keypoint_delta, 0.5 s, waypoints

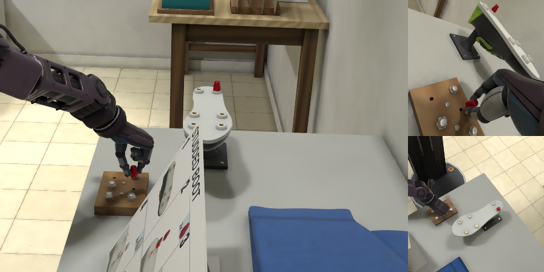R -111 636 1180, 0 100 0, 88 0 48, 4, tips 12 26 105, 14 50 106, 6 37 53, -8 34 48, -18 34 43. Base. Camera 1499, 2 43 90, 100 -4 0

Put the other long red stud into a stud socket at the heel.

R526394545502500505497500494t502512497i501489496m500501499r499501499l500501499 B500500500
